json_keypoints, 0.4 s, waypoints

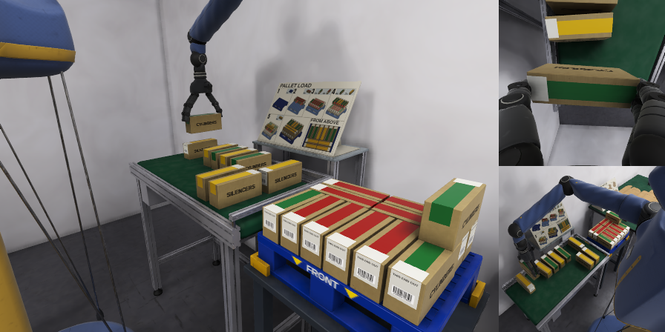R 803 -119 216, 2 0 -100, -88 47 -2, 152, tips 0 -95 174, 15 98 173, -15 98 173. Base. Camera -343 -879 372, 87 39 -30, 41 -91 -2
{"arm": {"points": [800.1, -118.7, 336.0, 878.7, -159.2, 217.7, 726.3, -78.8, 214.4], "thumb": [0.0, -94.9, 174.2], "index": [15.2, 98.1, 172.9], "middle": [-15.2, 98.0, 173.1]}, "base": [0.0, 0.0, 0.000]}

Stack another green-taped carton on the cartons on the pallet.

{"arm": {"points": [735.4, -228.2, 341.9, 812.5, -268.9, 222.7, 660.1, -188.5, 221.2], "thumb": [0.0, -63.7, 183.4], "index": [15.2, 72.8, 181.8], "middle": [-15.2, 71.8, 181.9]}}
